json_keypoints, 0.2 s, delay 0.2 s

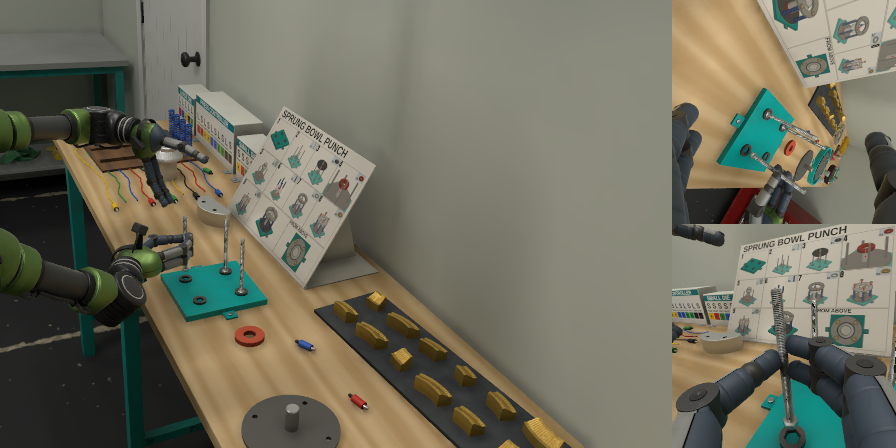R 438 24 108, 89 46 0, 46 -89 0, 2, tips 0 -10 145, 12 9 146, -12 9 146. L 494 196 166, 49 -62 -61, 43 -43 79, 126, tips 0 75 145, 12 -74 147, -12 -74 147. Base. Camera 67 -1187 783, 46 77 -44, 88 -48 9
{"right": {"points": [331.0, -31.2, 107.7, 432.8, 33.4, 108.0, 442.9, 13.7, 107.9], "thumb": [0.0, -10.1, 144.8], "index": [11.5, 9.0, 146.3], "middle": [-11.5, 9.1, 146.2]}, "left": {"points": [434.2, 269.9, 239.2, 525.1, 164.0, 223.9, 462.0, 227.2, 108.3], "thumb": [0.0, 75.2, 145.4], "index": [11.5, -74.1, 146.5], "middle": [-11.5, -74.1, 146.5]}, "base": [0.0, 0.0, 0.000]}

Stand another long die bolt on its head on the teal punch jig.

{"right": {"points": [330.9, -31.0, 103.5, 433.1, 32.7, 103.3, 442.2, 14.9, 103.2], "thumb": [0.0, 4.5, 137.9], "index": [11.5, -3.7, 140.5], "middle": [-11.5, -3.7, 140.4]}, "left": {"points": [433.5, 269.9, 239.3, 524.5, 163.9, 224.2, 461.5, 227.1, 108.5]}, "base": [0.0, 0.3, 0.000]}
